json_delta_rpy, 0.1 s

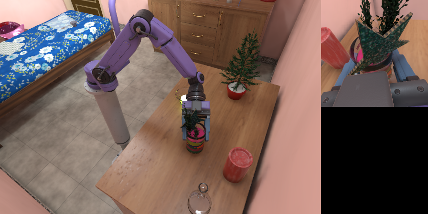R 576 -117 95, 40 -83 -39, -90 -43 0, 64. Camera 698 -471 654, -39 55 -74, 85 52 -7

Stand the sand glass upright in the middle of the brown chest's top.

{"arm": {"position": {"x": 3.1, "y": 19.2, "z": 0.6}, "rotation": {"roll": -0.3, "pitch": -0.3, "yaw": 0.9}, "grip": 0.57}}
